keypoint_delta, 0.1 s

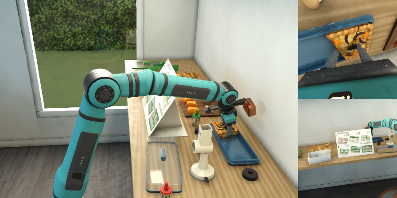R 388 717 1188, 21 94 26, -16 -23 96, 56. Base. Camera 761, 0 43 90, 100 -1 0

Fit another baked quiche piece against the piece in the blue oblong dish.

R498469503499500504487501502 B500500500
